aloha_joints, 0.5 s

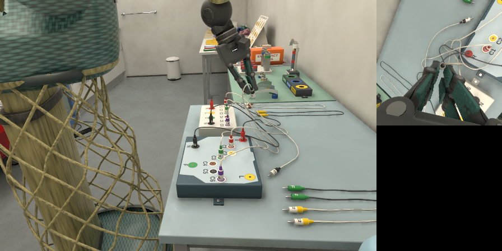R joints 126 13 18 135 48 43 43, 565 -186 186, 37 -17 -91, -93 2 -38, 11. Torso joints 822. Base. Camera 290 -896 424, 10 90 -43, 99 -15 -7
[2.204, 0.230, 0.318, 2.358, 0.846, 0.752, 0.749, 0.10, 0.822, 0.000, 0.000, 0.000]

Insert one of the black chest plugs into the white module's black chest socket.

[2.200, 0.074, 0.332, 2.396, 0.791, 0.770, 0.610, 0.00, 0.822, 0.000, 0.000, 0.000]
